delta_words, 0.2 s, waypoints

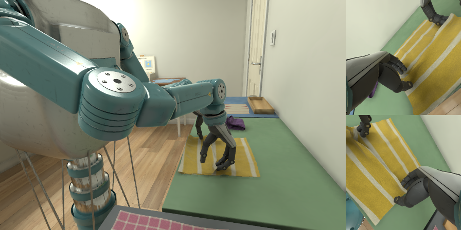R 99 321 509, -44 90 -2, 90 44 4, 36, tips 15 21 124, 21 73 125, 4 72 125. L 125 333 716, -1 100 0, -95 -1 32, 36, tips 15 -21 124, 21 -72 125, 4 -71 125. Base. Camera 1132, -2 30 95, 100 6 0

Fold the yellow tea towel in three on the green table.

R right 4 up 1 near 1 tipaway 0 open 1t500500500i500500500m500500500 L right 2 open 1t500500500i500500500m500499500 B500500500
